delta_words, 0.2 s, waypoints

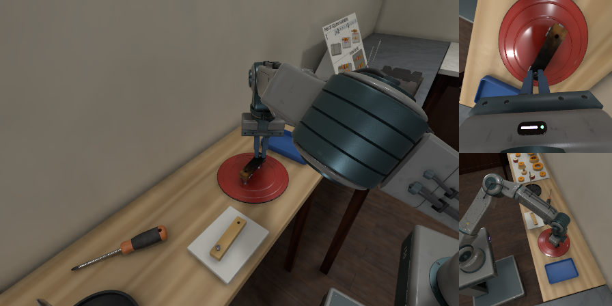R 79 444 546, 0 100 0, -100 0 5, 10. Base. Camera 507, -1 63 78, 100 2 0

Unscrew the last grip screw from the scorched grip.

R away 1 ccw 31 close 10 B500500500
